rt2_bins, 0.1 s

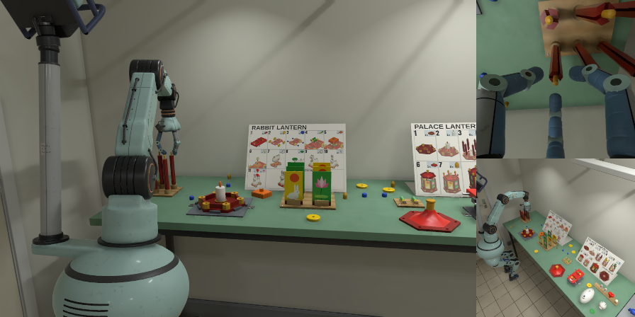R 545 144 976, -1 0 -100, 55 84 -1, 37, tips 0 -26 146, 24 14 146, -24 13 146. Base. Camera -892 -522 1274, 95 24 -21, 24 -97 -4

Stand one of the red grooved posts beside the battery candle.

0 128 128 123 128 128 127 200 128 129 128 128 128 128 128 128 128 128 128 128
